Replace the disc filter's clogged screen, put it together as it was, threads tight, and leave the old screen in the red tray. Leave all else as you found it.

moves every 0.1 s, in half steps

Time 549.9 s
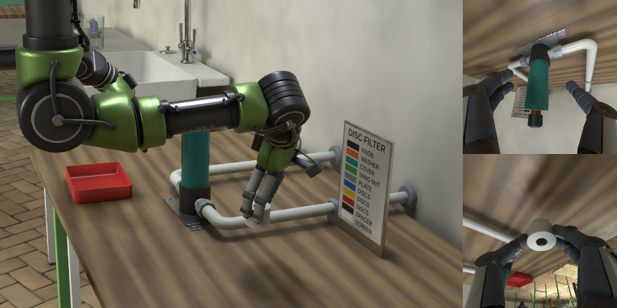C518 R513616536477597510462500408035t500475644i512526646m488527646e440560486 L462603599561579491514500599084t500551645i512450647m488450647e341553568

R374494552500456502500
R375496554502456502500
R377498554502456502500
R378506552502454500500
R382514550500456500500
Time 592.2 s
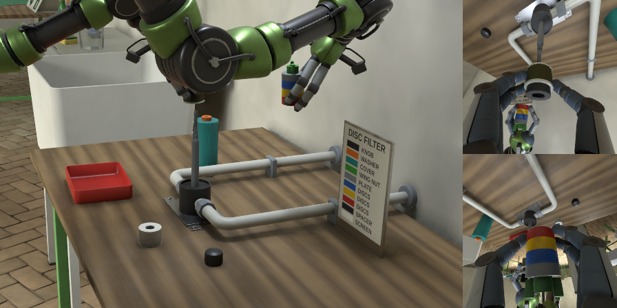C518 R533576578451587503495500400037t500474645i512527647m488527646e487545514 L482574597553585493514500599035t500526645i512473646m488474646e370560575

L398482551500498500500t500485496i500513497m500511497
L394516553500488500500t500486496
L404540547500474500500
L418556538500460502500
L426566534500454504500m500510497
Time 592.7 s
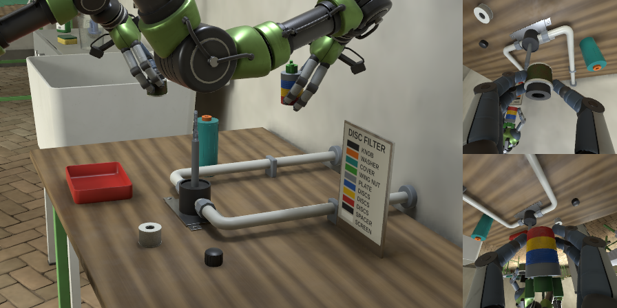C518 R533576578451587503495500400037t500474645i512527647m488527646e487545514 L463576607553585497505501600035t500526645i512473646m488474646e353557568

L429572532500452504500
L431574531500452502500
L431576531500452502500
L429574532500452504500
L431576531500452504500
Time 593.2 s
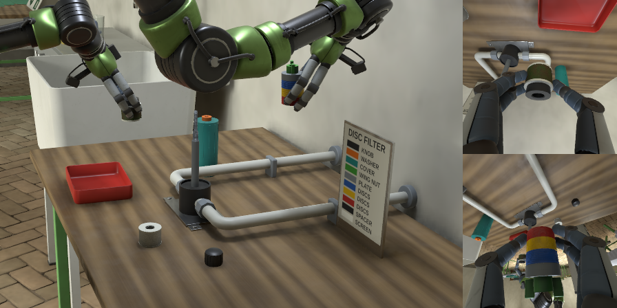C518 R533576578451587503495500400037t500474645i512527647m488527646e487545514 L447593615548586516467501594036t500526645i512473646m488474646e343553565

L433576531500452504500
L437580529500454504500
L441582529500460502500
L445586527500472502500
L447592525
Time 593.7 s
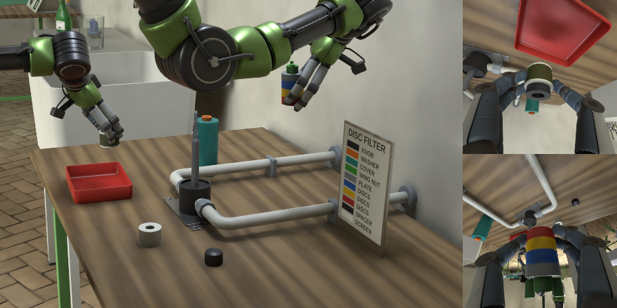C518 R533576578451587503495500400037t500474645i512527647m488527646e487545514 L434611622540587530439500579036t500526645i512473646m488474646e341552563

L453588520
L461576516500498500500
L473554511
L484530505
hold
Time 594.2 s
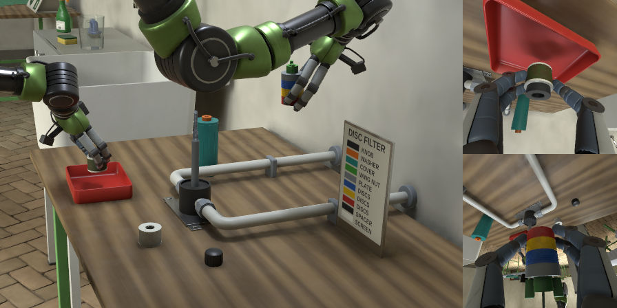C518 R533576578451587503495500400037t500474645i512527647m488527646e487545514 L426626626539587531437500578036t500526645i512473646m488474646e342551558

hold
hold
hold
L500520500500500502500
L502540500498500504500
L502552500496500504500
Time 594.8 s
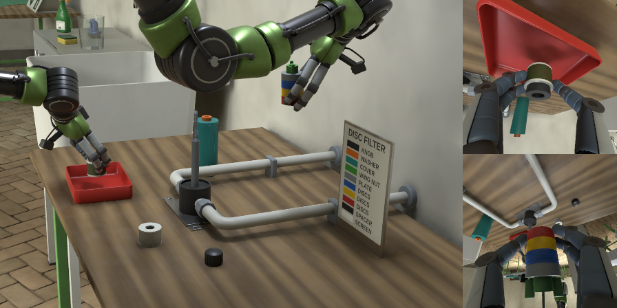C518 R533576578451587503495500400037t500474645i512527647m488527646e487545514 L426629626538587531437500578036t500526645i512473646m488474646e343552558

L502550500
L500536500
L498522500
hold
Rt500513497i500486496m500488497 Lt500490497i500510497m500508498
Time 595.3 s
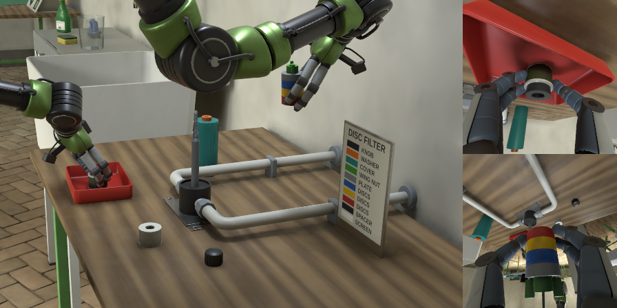C518 R533576578451587503495500400037t500473645i512527647m488527646e487545514 L427636626537588529437500578036t500526645i512473646m488474646e346553560

Lt500496499i500503499m500503499
Lt500501500i500499500m500499500
Lt500501500i500498500m500498500
Ri500488496m500489497 Li500499500m500499500
Rm500490497 Lt500502500i500498500m500498500
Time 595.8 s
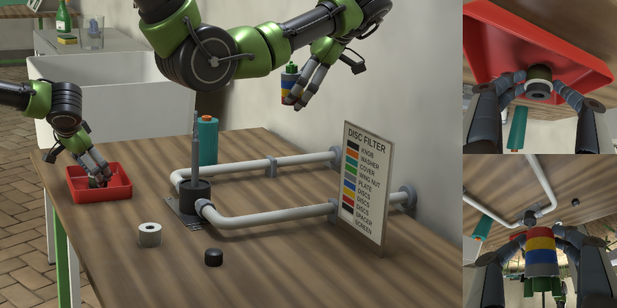C518 R533576578451587503495500400037t500473645i512527646m488527646e487545514 L426637626537588529437500578039t500528645i512471646m488472646e346553560

Rt500513497 Lt500507500i500493500m500493500
Lt500510500i500492500m500492500
Rt500515496i500488497 L500500498t500507500i500495500m500494500
hold
L498500500498500502500
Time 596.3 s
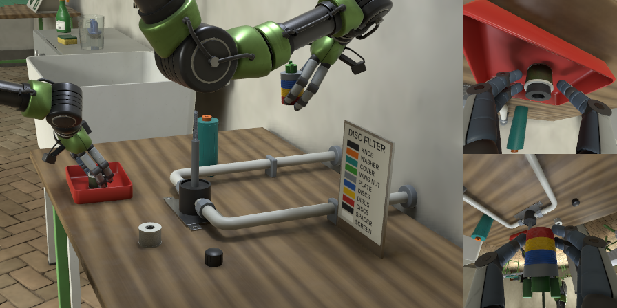C518 R533576578451587503495500400037t500472645i512526646m488526646e487545514 L427637626537588529437500578055t500536645i512464646m488465646e346553560

L498496500494500506500
L500492500491500510500
L502488502485500519500
L502486502479500525500
L502484504475500529500
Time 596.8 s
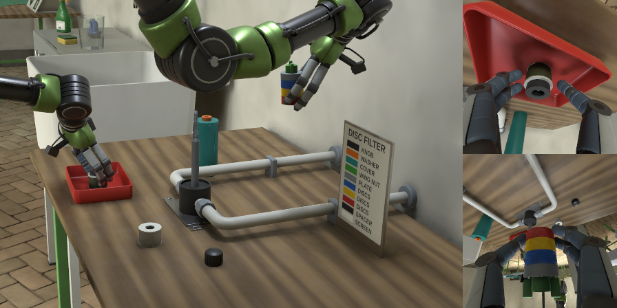C518 R533576578451587503495500400037t500473645i512526646m488526646e487545514 L427635626528594522437500578055t500536645i512464646m488465646e351555561

L502484502472500531500
L502484502472500531500
L502484500473502529500
L502486500477502525500
L502488500483500519500
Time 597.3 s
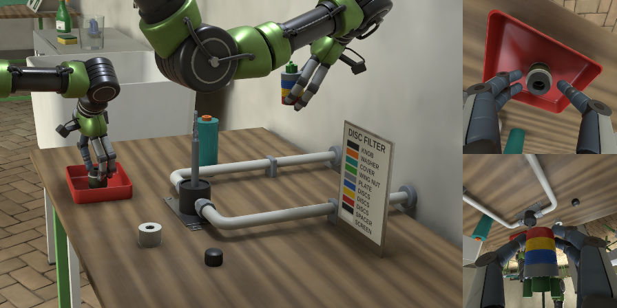C518 R533576578451587503495500400037t500473645i512526646m488526646e487545514 L427632626506600503437502578055t500536645i512464646m488465646e362558566

L500492500491500510500
hold
L498498500
hold
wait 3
L498500500
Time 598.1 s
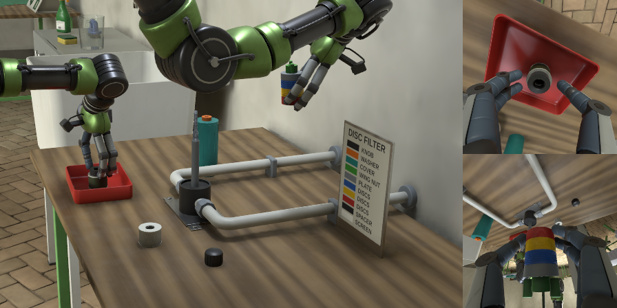C518 R533576578451587503495500400037t500473645i512526646m488526646e487545514 L427632626502600499437502578055t500536645i512464646m488465646e365559568

L498502500
hold
hold
hold
L498496498t500496500i500504500m500504500
Lt500491500i500509500m500509500
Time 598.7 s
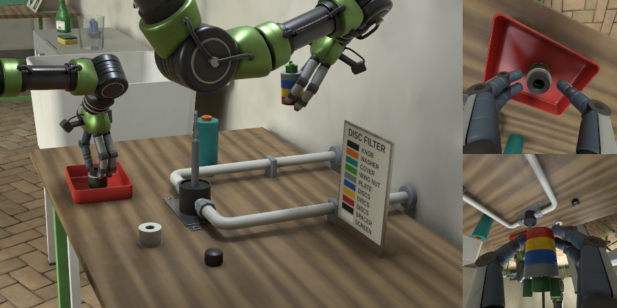C518 R533576578451587503495500400037t500473645i512526646m488526646e487545514 L427632626502600499437502578052t500535645i512466646m488466646e365559568

L498496498498500502500t500489500i500512500m500512500
Lt500489500i500512500m500512500
Lt500498500i500502500m500501500
L500500500500500500500t500495499i500504499m500504499
Lt500492498i500505498m500506498
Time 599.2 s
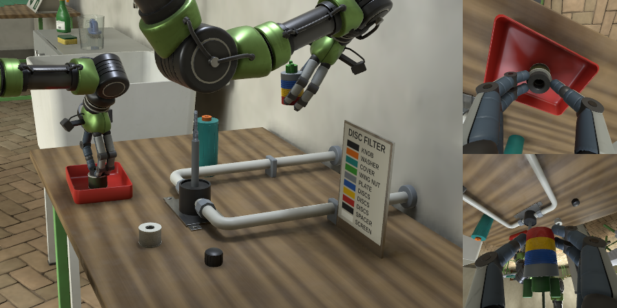C518 R533576578451587503495500400037t500473645i512526646m488526646e487545514 L427632626501600498437502578031t500524645i512476646m488476646e366559568

Li500507498
L498498498i500506499
L498496498m500506499
L498492498
L498488498
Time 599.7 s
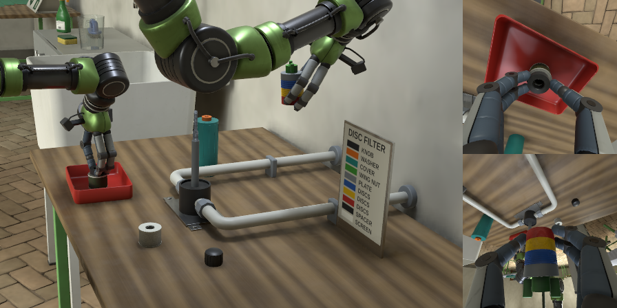C518 R533576578451587503495500400037t500473645i512526646m488526646e487545514 L427631626501600498437502578029t500523644i512477646m488477646e366559568

L498484498t500493499
L498480500
L498478500
L498480500
L498486498
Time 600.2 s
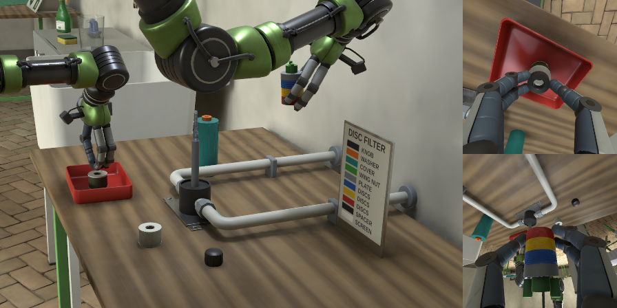C518 R533576578451587503495500400037t500473645i512526646m488526646e487545514 L427627626501600498437502578029t500523645i512477646m488477646e365559568

hold
hold
hold
L509500482500508500500
L520500461500518500500
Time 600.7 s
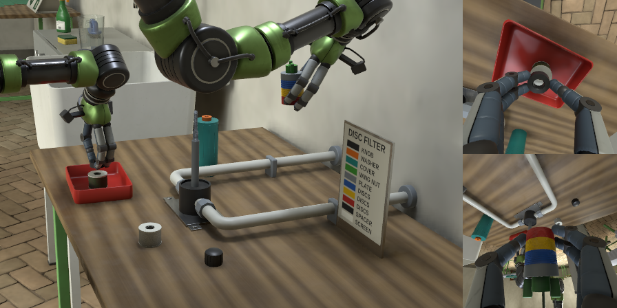C518 R533576578451587503495500400037t500473645i512526646m488526646e487545514 L428627625501600498439502579029t500523645i512477646m488477646e365559568

L535500434502530500500
L544500416502538500500
L551500401500542498500
L553500397500544498500
L553500395498544500500
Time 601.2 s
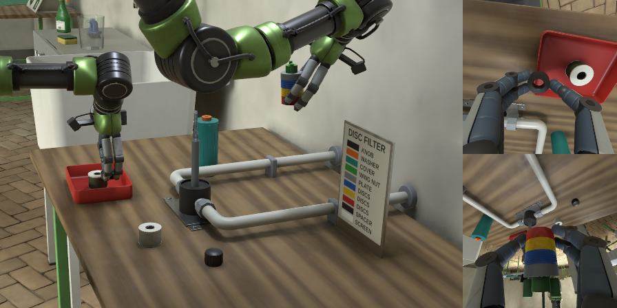C518 R533576578451587503495500400037t500473645i512526646m488526646e487545514 L438627606500600499464501593029t500523645i512477646m488477646e360558571

L553500395500546500500
L555500395498546500500
L555500395498546500500
L555500395498546500500
L555500395500546498500
